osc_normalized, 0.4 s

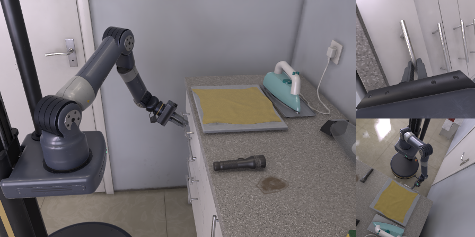R 501 348 34, 83 -25 -49, -51 0 -86, 12. Camera 355 -883 821, 8 85 -52, 100 -9 1

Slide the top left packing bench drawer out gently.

[-0.199, -0.004, 0.000, 0.000, 0.000, -0.001, 0.99]
